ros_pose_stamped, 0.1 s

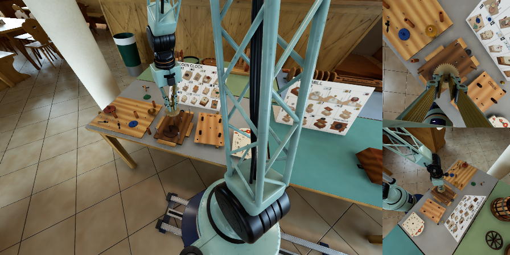R 596 -11 176, 0 0 -100, -2 -100 0, 17. Base. Head -30 50. Camera 46 172 671, 55 -32 -77, -50 -87 0
pose: {position: {x: 0.5956, y: -0.0115, z: 0.1756}, orientation: {x: 1.000, y: -0.011, z: 0.002, w: 0.001}}
gripper: {position: 0.0167}
base: {forward: 0.0000, left: 0.0000, turn_left: 0.000}
head: {pan: -0.520, tilt: 0.881}

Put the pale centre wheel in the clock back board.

pose: {position: {x: 0.5957, y: -0.0115, z: 0.1504}, orientation: {x: 1.000, y: -0.011, z: 0.004, w: 0.001}}
gripper: {position: 0.0091}
